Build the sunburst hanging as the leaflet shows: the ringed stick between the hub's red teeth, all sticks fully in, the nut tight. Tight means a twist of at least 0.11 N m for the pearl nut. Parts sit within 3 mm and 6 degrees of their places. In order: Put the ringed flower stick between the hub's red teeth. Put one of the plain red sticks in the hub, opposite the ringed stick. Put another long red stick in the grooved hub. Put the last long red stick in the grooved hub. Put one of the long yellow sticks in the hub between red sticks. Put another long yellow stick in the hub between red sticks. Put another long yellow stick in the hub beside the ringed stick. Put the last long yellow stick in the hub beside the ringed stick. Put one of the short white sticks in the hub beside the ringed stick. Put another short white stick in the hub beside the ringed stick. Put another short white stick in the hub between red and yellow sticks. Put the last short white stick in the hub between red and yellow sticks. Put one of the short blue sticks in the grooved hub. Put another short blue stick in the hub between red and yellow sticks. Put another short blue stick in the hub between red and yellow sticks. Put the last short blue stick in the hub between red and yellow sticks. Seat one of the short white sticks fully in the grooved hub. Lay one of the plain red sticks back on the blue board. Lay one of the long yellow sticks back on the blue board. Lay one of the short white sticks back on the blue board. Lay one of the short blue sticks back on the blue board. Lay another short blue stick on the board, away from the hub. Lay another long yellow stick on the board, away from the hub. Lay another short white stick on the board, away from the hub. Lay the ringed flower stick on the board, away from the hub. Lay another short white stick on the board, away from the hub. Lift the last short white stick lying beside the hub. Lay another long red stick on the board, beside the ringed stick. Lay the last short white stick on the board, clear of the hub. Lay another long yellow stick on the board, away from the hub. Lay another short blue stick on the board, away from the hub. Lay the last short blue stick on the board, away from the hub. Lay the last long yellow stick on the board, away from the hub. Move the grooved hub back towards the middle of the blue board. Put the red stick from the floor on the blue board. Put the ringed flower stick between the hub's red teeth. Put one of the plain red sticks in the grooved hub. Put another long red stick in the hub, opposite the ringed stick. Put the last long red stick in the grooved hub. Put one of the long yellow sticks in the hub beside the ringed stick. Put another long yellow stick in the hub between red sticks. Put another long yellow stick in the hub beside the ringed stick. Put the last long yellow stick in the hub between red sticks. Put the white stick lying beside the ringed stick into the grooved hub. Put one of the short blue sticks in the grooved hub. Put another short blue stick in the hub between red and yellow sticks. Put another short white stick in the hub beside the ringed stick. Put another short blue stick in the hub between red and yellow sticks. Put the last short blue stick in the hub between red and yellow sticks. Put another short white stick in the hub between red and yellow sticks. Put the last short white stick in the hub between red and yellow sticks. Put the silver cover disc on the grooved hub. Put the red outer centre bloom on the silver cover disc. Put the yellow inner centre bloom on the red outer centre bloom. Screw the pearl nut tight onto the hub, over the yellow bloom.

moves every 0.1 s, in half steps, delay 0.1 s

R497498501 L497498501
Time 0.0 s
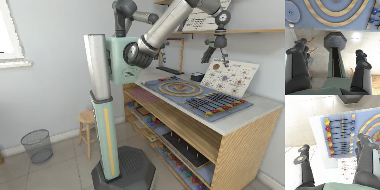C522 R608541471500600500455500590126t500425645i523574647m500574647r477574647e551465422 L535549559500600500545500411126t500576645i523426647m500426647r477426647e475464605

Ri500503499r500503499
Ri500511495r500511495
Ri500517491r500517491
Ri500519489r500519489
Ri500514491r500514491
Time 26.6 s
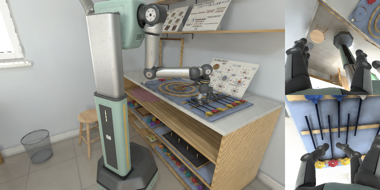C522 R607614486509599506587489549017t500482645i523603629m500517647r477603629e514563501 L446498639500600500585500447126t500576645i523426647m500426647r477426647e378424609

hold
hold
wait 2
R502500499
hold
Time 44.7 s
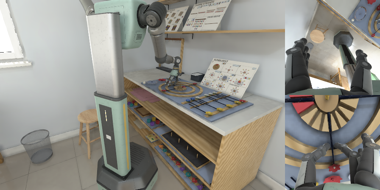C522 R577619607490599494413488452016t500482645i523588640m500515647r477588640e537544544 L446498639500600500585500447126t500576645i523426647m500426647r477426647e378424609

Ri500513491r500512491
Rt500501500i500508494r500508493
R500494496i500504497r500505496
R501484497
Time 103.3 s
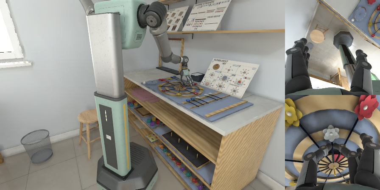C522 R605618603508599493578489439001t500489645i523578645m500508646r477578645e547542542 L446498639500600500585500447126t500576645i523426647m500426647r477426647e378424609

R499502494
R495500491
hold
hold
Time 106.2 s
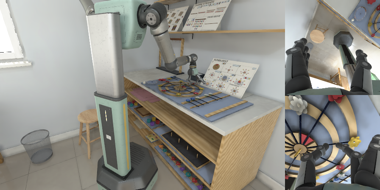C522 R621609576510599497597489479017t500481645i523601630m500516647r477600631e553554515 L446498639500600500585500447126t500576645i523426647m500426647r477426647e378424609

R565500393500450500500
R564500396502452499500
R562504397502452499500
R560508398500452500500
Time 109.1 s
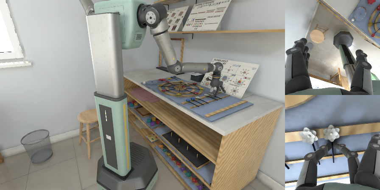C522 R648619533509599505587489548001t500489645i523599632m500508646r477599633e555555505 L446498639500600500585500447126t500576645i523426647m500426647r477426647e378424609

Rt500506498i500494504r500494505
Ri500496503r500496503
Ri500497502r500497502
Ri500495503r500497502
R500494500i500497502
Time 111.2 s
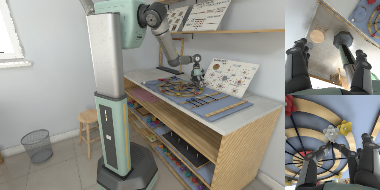C522 R618611582503599489534489407000t500490645i523582644m500508646r477579645e557544531 L446498639500600500585500447126t500576645i523426647m500426647r477426647e378424609

R465514551499556498500
R478512531500534500500
R486508516500518500500
R495504503500508500500
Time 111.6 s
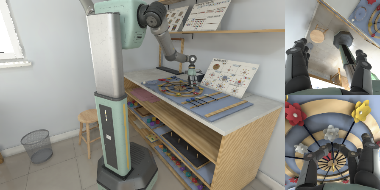C522 R614614588501599489511488401000t500490645i523582644m500508646r477579645e554538542 L446498639500600500585500447126t500576645i523426647m500426647r477426647e377424609

R499500498
hold
hold
R497506495
R496514493500498500500
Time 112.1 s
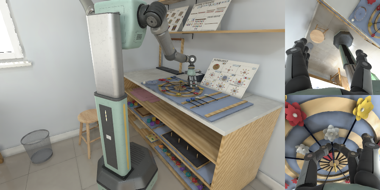C522 R614614588501599489511489401000t500490645i523582644m500508646r477579645e554538542 L446498639500600500585500447126t500576645i523426647m500426647r477426647e378424609

R496516493
R498512496
R498510496
R498506496
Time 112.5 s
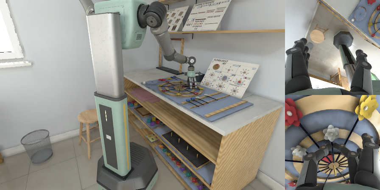C522 R614618588501599488512488401000t500490645i523582644m500508646r477579645e553539542 L446498639500600500585500447126t500576645i523426647m500426647r477426647e378424609

R494502496
R492498497
hold
hold
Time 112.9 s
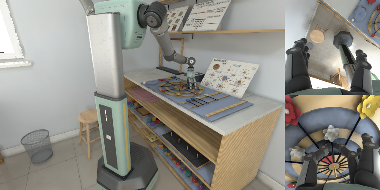C522 R613618588501599488512488401000t500490645i523582644m500508646r477579645e552540542 L446498639500600500585500447126t500576645i523426647m500426647r477426647e378424609

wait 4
R500498496
hold
hold
hold
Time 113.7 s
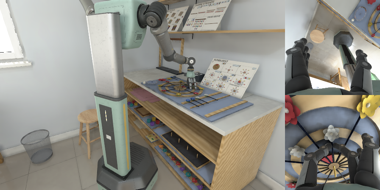C522 R613618587501599489512488401004t500488645i523582644m500510647r477579645e552540542 L446498639500600500585500447126t500576645i523426647m500426647r477426647e378424609

Rt500503499m500495498
Rt500501500m500499500
Rt500499500m500501500
hold
Rt500499500m500501500
Rt500498500m500501500
Rt500494500i500501499m500505500r500502499
Rt500492500i500511493m500507500r500512493
Rt500495500i500513492r500517490
Ri500515490r500518488
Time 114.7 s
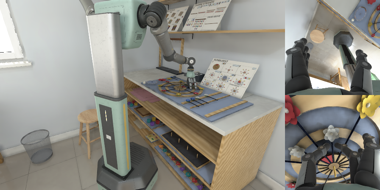C522 R613618587501599488512488401015t500482645i523589639m500515647r477588640e552540542 L446498639500600500585500447126t500576645i523426647m500426647r477426647e378424609

Ri500512491r500513491
Ri500509493r500508493
R499492498r500505496
R499484498
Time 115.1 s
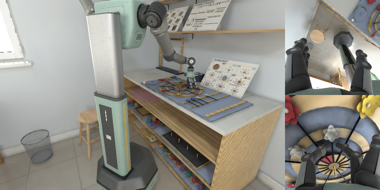C522 R613617588501599489512489401017t500482645i523602630m500517647r477602630e552540542 L446498639500600500585500447126t500576645i523426647m500426647r477426647e378424609

R502474495500498500500
R505464488500494500500e513506482
R512464474502480499500e519522454
R516474452501460502500e523536430
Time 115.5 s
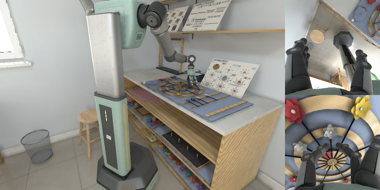C522 R614611585503599489519489403017t500482645i523602630m500517647r477602630e555542536 L446499639500600500585500447126t500576645i523426647m500426647r477426647e378424609

R525484429501440502500r500500499
R534492411501422502500
R537496401501412502500r500501499
R539498395501408502500r500504496
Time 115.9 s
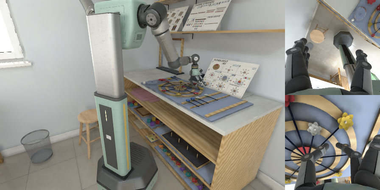C522 R620609568507599492568489428017t500482645i523602630m500517647r477599632e557552514 L446498639500600500585500447126t500576645i523426647m500426647r477426647e378424609

R540498397503408501500r500504496
R540500397502406499500
R537502396502406499500r500504497
R539506395500408500500
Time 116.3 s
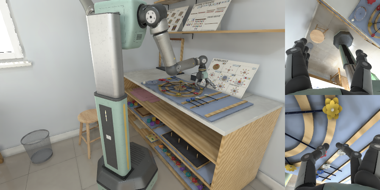C522 R629609546511599499599489490017t500482645i523602630m500517647r477600631e549559500 L446498639500600500585500447126t500576645i523426647m500426647r477426647e378424609

R535510406500416500500r500503497
R529512420500428500500r500501499
R521512440500446500500
R511514465500468500500
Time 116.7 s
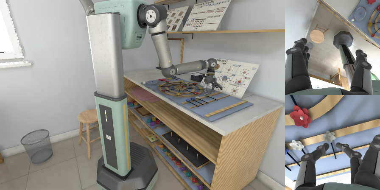C522 R636613527509599505589489545017t500482645i523602630m500517647r477603629e544560500 L446498639500600500585500447126t500576645i523426647m500426647r477426647e378424609

R505512484500486500500
hold
hold
R499498498
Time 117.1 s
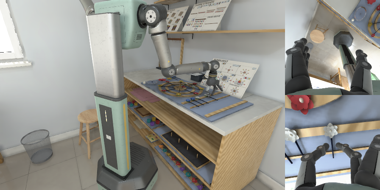C522 R637614526509599505587490548017t500482645i523602630m500517647r477603629e544560500 L446498639500600500585500447126t500576645i523426647m500426647r477426647e378424609

hold
R499506498t500504500m500495500
R497518499t500505500m500494500
R497524499500498500500t500505500m500494500
R497522499t500505500m500494500
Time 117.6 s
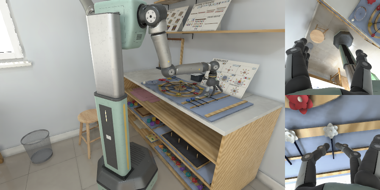C522 R637617526509599505587490549009t500486645i523602630m500512647r477603629e544560501 L446498639500600500585500447126t500576645i523426647m500426647r477426647e378424609

R499514498t500505500m500494500
R499506498t500505500m500494500
Rt500503500m500498499
Rt500503499m500494497r500498501
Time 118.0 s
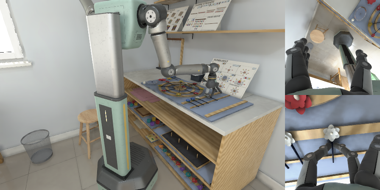C522 R636619526509599505587490549002t500489645i523602630m500509648r477603629e544560501 L446498639500600500585500447126t500576645i523426647m500426647r477426647e378424609

Rt500506497i500497503m500489494r500494505
Ri500493506m500488495r500494505
Rt500507497i500492506r500494505
Ri500493506r500494505
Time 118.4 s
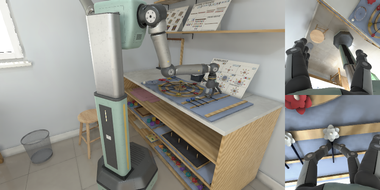C522 R636619527509599505587490549000t500489645i523598633m500507647r477598633e544560501 L446498639500600500585500447126t500576645i523426647m500426647r477426647e378424609

Ri500494505r500494505
Ri500493504r500493505
Rr500493504
R499498498i500497502r500494504
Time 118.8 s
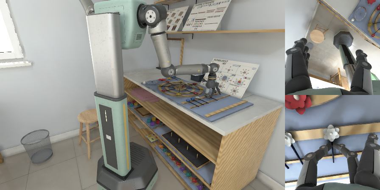C522 R636619527509599505587490549000t500489645i523589640m500507647r477591639e544560501 L446498639500600500585500447126t500576645i523426647m500426647r477426647e378424609

R499490498r500494504
R501480497r500493504
R499470498r500497502
R488466504502492499500
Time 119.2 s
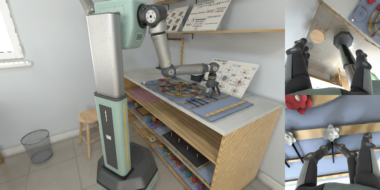C522 R637616526509599505587490549000t500489645i523586642m500507647r477583643e544560500 L446498639500600500585500447126t500576645i523426647m500426647r477426647e378424609

R475466513502478499500r500499500
R459474525500462500500r500500499
R438482538500444500500
R421490549501428502500r500498501
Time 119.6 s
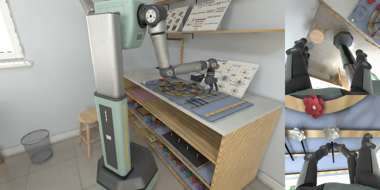C522 R630610531508599507574489566000t500489645i523586642m500507647r477582643e537562500 L446498639500600500585500447126t500576645i523426647m500426647r477426647e378424609

R411496554501418502500r500495502
R408498558501416502500
R406498559503414501500
R406498559503414501500
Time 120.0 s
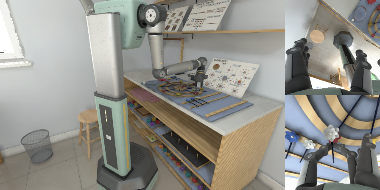C522 R610609543502599511522489597000t500489645i523586642m500507647r477578645e524563503 L446498639500600500585500447126t500576645i523426647m500426647r477426647e378424609

R406500559501414502500
R408502558501414502500
R408508558501416502500
R416512551501424502500
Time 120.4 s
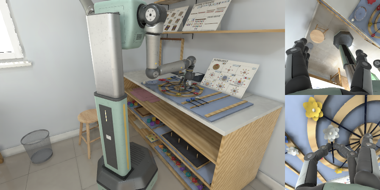C522 R589610556495599510457489590000t500489645i523586642m500507647r477578645e514563504 L446498639500600500585500447126t500576645i523426647m500426647r477426647e378424609

R431514541501436502500e484500495
R452514529503456501500e493500490
R474512515503476501500e497500495
R488508506501488502500
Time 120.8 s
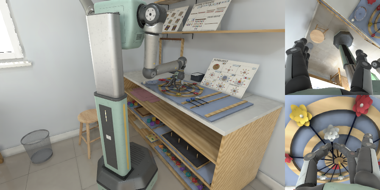C522 R575613565491599507423489563000t500489645i523586642m500507647r477578645e512563503 L446498639500600500585500447126t500576645i523426647m500426647r477426647e378424609

R496504500
hold
hold
hold
R500508500500498500500
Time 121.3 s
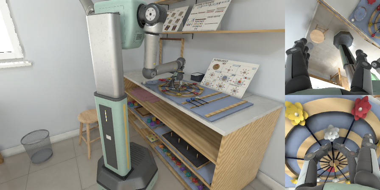C522 R575614566491599507422489562000t500489645i523586642m500507647r477578645e512563503 L446498639500600500585500447126t500576645i523426647m500426647r477426647e378424609

R499516503
R501518502
R499516498
R501510497
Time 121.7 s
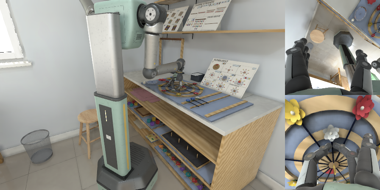C522 R575617566491599506422489561000t500489645i523586642m500507647r477578645e512563502 L446498639500600500585500447126t500576645i523426647m500426647r477426647e378424609

R502506499
R503504501
R504502503
hold
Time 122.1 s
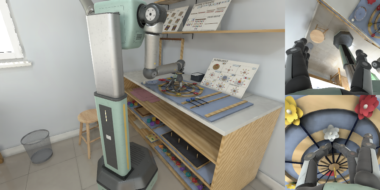C522 R575619567491599506422489561000t500489645i523586642m500507647r477578645e513563503 L446498639500600500585500447126t500576645i523426647m500426647r477426647e378424609

R502498499
hold
hold
Rt500503499i500501499m500494498
Rt500499500i500501500m500499500
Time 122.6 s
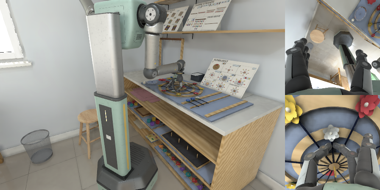C522 R575619567491599506422489561000t500489645i523586642m500508647r477578645e513563503 L446498639500600500585500447126t500576645i523426647m500426647r477426647e378424609

Rm500501500
Rt500499500i500501499
Rt500499500m500501500
Rt500499500m500501500r500502499
Rt500495499i500503499m500506499r500503499
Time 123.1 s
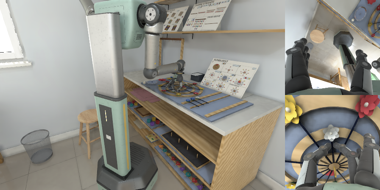C522 R575619567491599506422489561004t500487645i523586642m500509648r477578645e513563503 L446498639500600500585500447126t500576645i523426647m500426647r477426647e378424609

Rt500493500i500509494m500508499r500512494
Rt500494500i500511492r500514492
Rt500497500i500510493m500504500r500514492
Ri500507495r500513491
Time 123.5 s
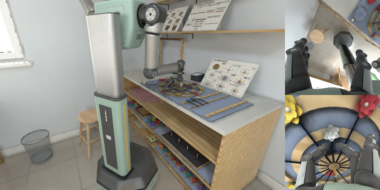C522 R575619567491599506422489561017t500482645i523596635m500517647r477594637e513563503 L446498639500600500585500447126t500576645i523426647m500426647r477426647e378424609

Rr500511492
R501494497i500505495
R501486497i500505496r500504496
R503476496502502499500r500502498
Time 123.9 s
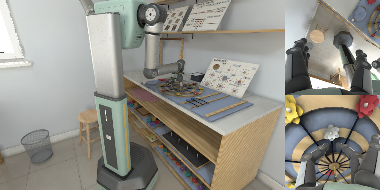C522 R575617567491599507422489561017t500482645i523600631m500517647r477601630e513563503 L446498639500600500585500447126t500576645i523426647m500426647r477426647e378424609

R504466494500506500500
R512464483500516500500
R522472469500530500500
R533482450500548500500
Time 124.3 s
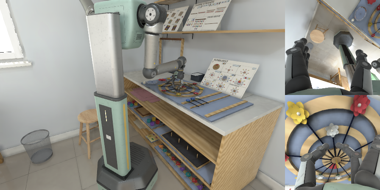C522 R578610564492599508430489571017t500482645i523603629m500517647r477602629e512563503 L446498639500600500585500447126t500576645i523426647m500426647r477426647e378424609

R544490437500564500500
R551496427500574500500
R554500421498580501500
R556500420497582499500
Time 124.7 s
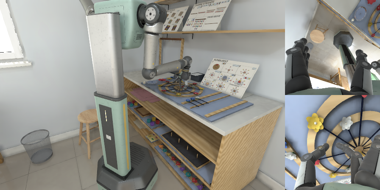C522 R590609547497599512484488598017t500482645i523603629m500517647r477602629e511563499 L446498639500600500585500447126t500576645i523426647m500426647r477426647e378424609

R556500420497584499500
R555498418499584498500
R554498421499582498500
R554502421497580499500
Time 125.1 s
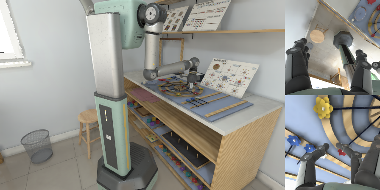C522 R601609532504599511539488591017t500482645i523603629m500517647r477602629e514564495 L446498639500600500585500447126t500576645i523426647m500426647r477426647e378424609

R553508424497580499500
R548510431499572498500
R539510444499558498500
R528512459499540498500
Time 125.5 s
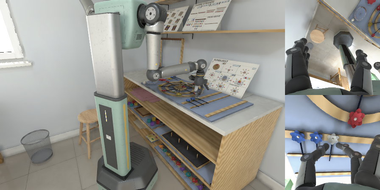C522 R612611517509599507581489558017t500482645i523603629m500517647r477602629e520564491 L446498639500600500585500447126t500576645i523426647m500426647r477426647e378424609

R514516475500524500500
R505512488500512500500
R500504496
hold
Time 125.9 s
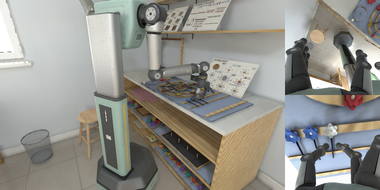C522 R614614514509599506587489548017t500482645i523603629m500517647r477602629e521564491 L446498639500600500585500447126t500576645i523426647m500426647r477426647e378424609

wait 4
R500500500
hold
hold
hold
R499512498t500503500m500497500
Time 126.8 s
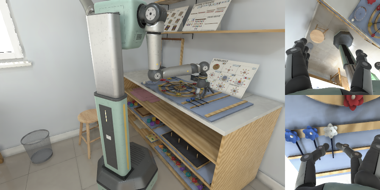C522 R614614514510599506587489548017t500482645i523603629m500517647r477602629e521564491 L446498639500600500585500447126t500576645i523426647m500426647r477426647e378424609

R499526498t500504500m500495500
R499526498t500504500
R499520498t500504500m500495500
Rt500504500m500495500
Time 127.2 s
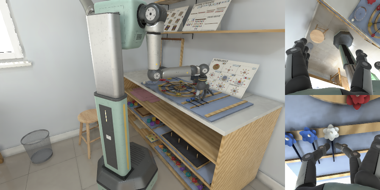C522 R614619514509599506587489548007t500486644i523603629m500511647r477602629e520564493 L446498639500600500585500447126t500576645i523426647m500426647r477426647e378424609

Rt500504500m500495500
R499502498t500504501m500495500
Rt500504501m500495500
Rt500501499m500496498
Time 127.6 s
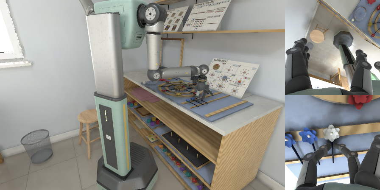C522 R614619514509599506587489548002t500489645i523603629m500509648r477602629e520564493 L446498639500600500585500447126t500576645i523426647m500426647r477426647e378424609

Rt500504497i500497502m500491495r500496504
Rt500505497i500494505m500489494r500494505
Rt500506498i500494505r500494505
Ri500494505m500491496r500494505
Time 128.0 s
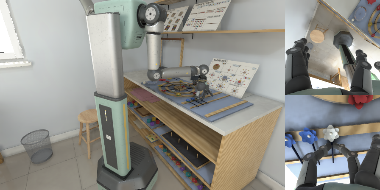C522 R614619514509599506587489548000t500489644i523598633m500507646r477597634e520564493 L446498639500600500585500447126t500576645i523426647m500426647r477426647e378424609

Ri500494505r500494505
Rt500506498i500493505r500493505
R500492500i500493505
R500482500
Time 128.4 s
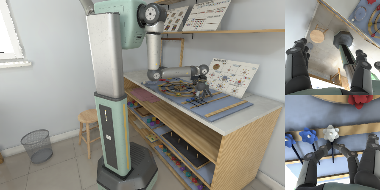C522 R614618514509599506587489549000t500489645i523590639m500507646r477590639e520564493 L446498639500600500585500447126t500576645i523426647m500426647r477426647e378424609

R500468500i500494503r500495503
R496462502500498500500
R487460513500490500500i500496502r500495503
R476464532500482500500i500495503r500496502
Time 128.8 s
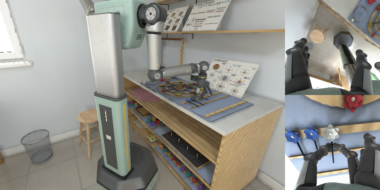C522 R612611516509599506585489551000t500489645i523585642m500507646r477586642e520564490 L446498639500600500585500447126t500576645i523426647m500426647r477426647e378424609

R461472556500472500500i500494503
R447484576501462502500
R434492591501454502500i500498501r500497501
R427496600501450502500i500498501
